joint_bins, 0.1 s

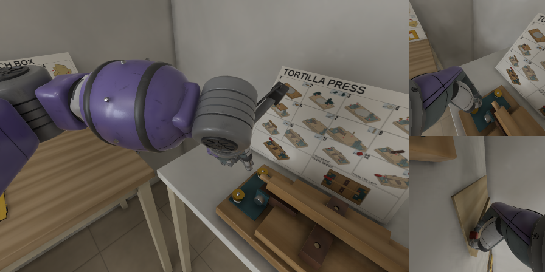R joints 77 90 -79 121 18 -88 58, 357 -547 22, -32 -67 -67, 91 -43 0, 9, tips 15 29 124, 15 62 126, 6 44 75, -10 40 66. L joints 120 32 -87 124 59 -93 148, 486 7 152, 18 -51 -84, -70 -67 26, 0, tips 14 -39 123, 19 -50 125, 7 -44 68, -10 -41 61. Torso joints 408. Base. Camera 179 22 444, 78 20 -59, 25 -97 0

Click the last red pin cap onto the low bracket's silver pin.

128 128 128 128 128 128 128 15 128 127 128 127 129 127 128 128 128 128 128 128 128 128 128 128 128 128 128 1 128 128 128 128 128 128 128 128 128 128 128 128 128 128 128 128
